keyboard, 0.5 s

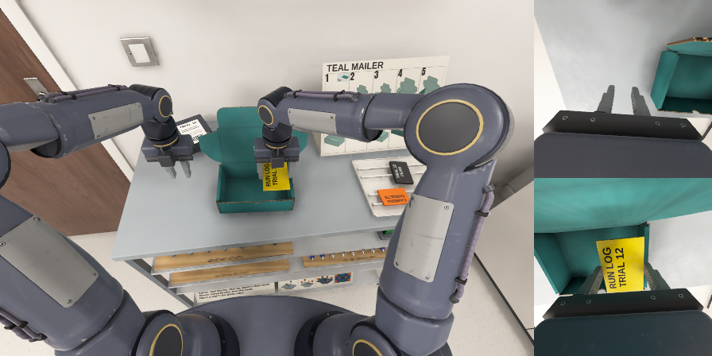R 25 531 429, 0 100 0, 100 0 5, 73. L -238 514 417, 0 100 0, 100 0 5, 30. Base. Head 0 52. Camera 1493, 0 79 61, 100 0 0

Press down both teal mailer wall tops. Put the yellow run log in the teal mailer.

R> a49 f8 w5 e1 x5 L> a1
